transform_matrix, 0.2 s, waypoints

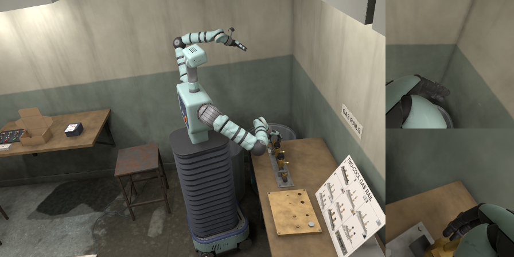R 450 -130 55, 0 -1 -100, 100 -6 0, 32, tips 12 17 104, 18 61 105, 3 61 105. L 427 239 597, 65 -55 -53, -41 -84 36, 81, tips 13 10 103, 18 -89 104, 3 -89 105. Base. Camera -292 -1665 1287, 12 84 -53, 96 -24 -16
right matrix: 0.059 0.998 0.001 0.450 0.998 -0.059 -0.007 -0.130 -0.007 0.002 -1.000 0.055; gripper: 0.032; thumb: 0.012 0.017 0.104; index: 0.018 0.061 0.105; middle: 0.003 0.061 0.105
left matrix: 0.641 -0.410 0.649 0.427 0.016 -0.838 -0.545 0.239 0.767 0.360 -0.530 0.597; gripper: 0.081; thumb: 0.013 0.010 0.103; index: 0.018 -0.089 0.104; middle: 0.003 -0.089 0.105
base: 0.000 0.000 0.000

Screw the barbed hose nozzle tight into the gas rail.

right matrix: -0.408 0.913 -0.002 0.449 0.913 0.408 0.001 -0.131 0.002 -0.001 -1.000 0.056; gripper: 0.037; thumb: 0.013 0.015 0.104; index: 0.018 0.063 0.105; middle: 0.003 0.064 0.105
left matrix: 0.641 -0.410 0.649 0.427 0.015 -0.839 -0.544 0.237 0.768 0.359 -0.531 0.598
